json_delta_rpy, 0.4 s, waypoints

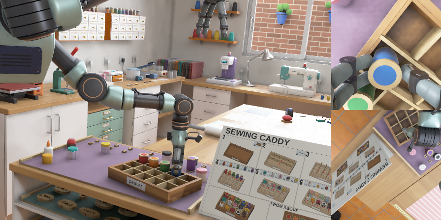R 625 3 1414, 0 0 -100, 0 100 0, 126, tips 0 -75 146, 12 74 147, -12 74 147. L 607 142 917, 1 0 -100, -46 -89 -1, 31, tips 0 25 145, 12 -23 146, -12 -23 147. Base. Camera 13 -1156 1436, 37 90 -21, 93 -36 7

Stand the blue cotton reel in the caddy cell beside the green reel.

{"right": {"position": {"x": 0.1, "y": -0.1, "z": 0.0}, "thumb": {"thumb_x": 0.0, "thumb_y": 0.1, "thumb_z": 0.0}, "index": {"index_x": 0.0, "index_y": -0.1, "index_z": 0.0}, "middle": {"middle_x": 0.0, "middle_y": -0.1, "middle_z": 0.0}}, "left": {"position": {"x": 0.3, "y": 0.3, "z": -0.4}, "grip": 0.30, "thumb": {"thumb_x": 0.0, "thumb_y": 3.2, "thumb_z": 0.0}, "index": {"index_x": 0.0, "index_y": -4.4, "index_z": 0.1}, "middle": {"middle_x": 0.0, "middle_y": -4.4, "middle_z": 0.0}}, "base": {"forward": 0.0, "left": -0.1, "turn_left": 0.0}}
